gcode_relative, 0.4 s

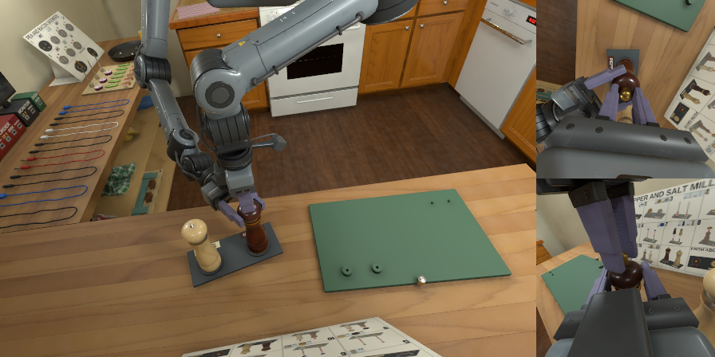R 532 110 156, 48 87 -9, 87 -49 0, 55. L 532 109 194, 0 0 -100, 89 46 0, 27. Base. Camera 898 328 686, -64 -28 -71, -29 95 -11

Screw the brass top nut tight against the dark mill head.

T1 G91 G1 X0.0 Y0.0 Z0.0 A0.0 B0.0 C0.0 S44.8
T2 G91 G1 X-0.2 Y0.4 Z-0.2 A-0.1 B0.2 C42.1 S0.0
